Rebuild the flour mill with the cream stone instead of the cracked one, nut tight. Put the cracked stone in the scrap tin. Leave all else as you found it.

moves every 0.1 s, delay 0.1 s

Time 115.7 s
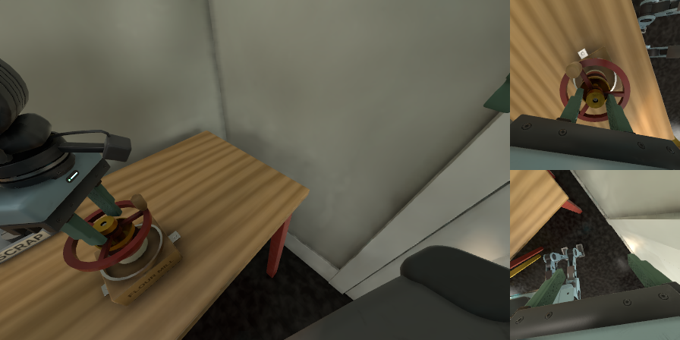C543 R581517301500600500594499535110e629486244 L438563286500600500520500402040e380521237

L499500500500440500500
L500500500500440500500e501491497
L500500500500439501500
L500500500500439501500
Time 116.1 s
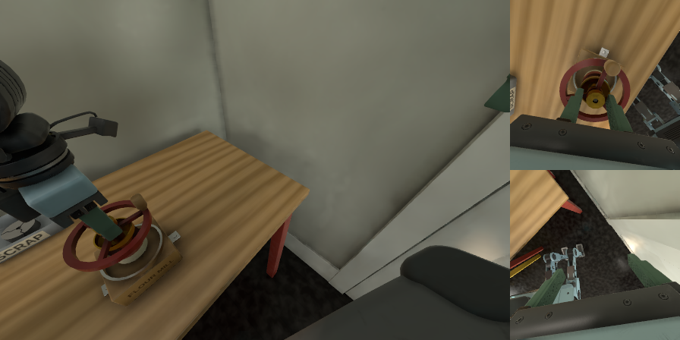C543 R581517300500600500594499535110e629486244 L438563286500600500589500455040e381517236

L500500500500440500500e502490497
L500500500500440500500
L500500500499440500500e503488497
L500500500499440500500
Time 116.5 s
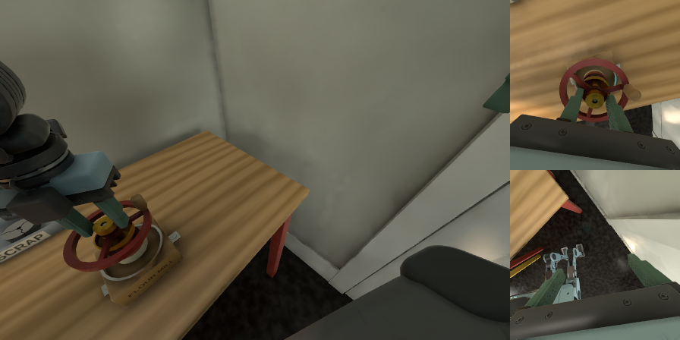C543 R581517301500600500594500535110e629486244 L438563286500600500591500542040e381513234

L500500500500440501500
L500500500500440501500e504488497
L500500500500440501500
L500500500500448500480
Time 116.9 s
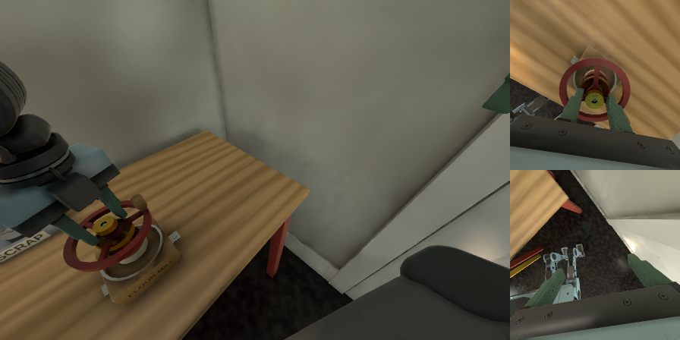C543 R581517301500600500594500535110e629486244 L438563286500600500525500597040e383508233

L500500499500489500500
L500500500500534500500e498505501
L500500501500556499500
L500500501500560499500
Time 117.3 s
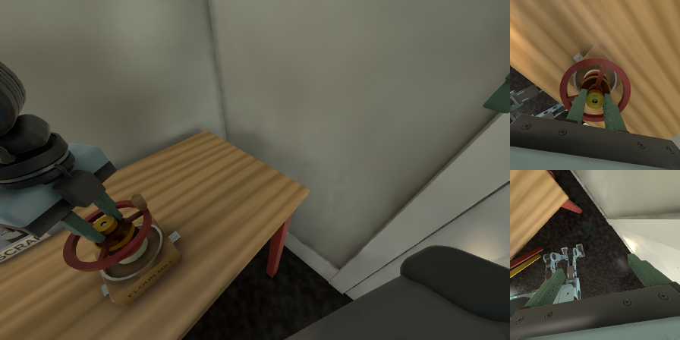C543 R581517301500600500594500535110e629486244 L438563286500600500528500596028e383507233

L500500500500561500500e497510503
L500500500501561500500
L500500500501560499500
L500500500500560499500e498510503
